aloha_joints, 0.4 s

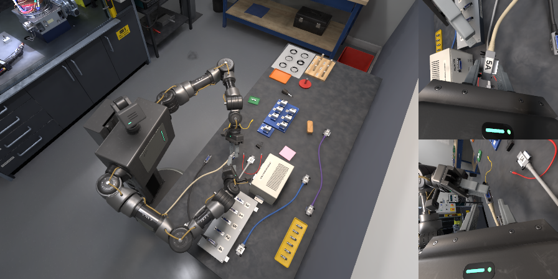R joints 77 13 -76 87 -45 22 -54, 498 134 172, -25 87 -43, 54 -24 -81, 44. L joints 101 61 -102 126 -42 4 -150, 485 204 149, 26 -63 -74, -71 40 -59, 35. Torso joints 679. Base. Camera 632 -418 1332, -23 47 -85, 92 40 -2
[1.757, 1.061, -1.772, 2.199, -0.741, 0.071, -2.618, 0.32, 1.348, 0.233, -1.321, 1.519, -0.790, 0.391, -0.951, 0.40, 0.679, 0.000, 0.000, 0.000]

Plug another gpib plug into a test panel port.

[1.757, 1.061, -1.771, 2.200, -0.740, 0.070, -2.615, 0.23, 1.329, 0.147, -1.343, 1.479, -0.776, 0.325, -0.925, 0.40, 0.679, 0.000, 0.000, 0.000]
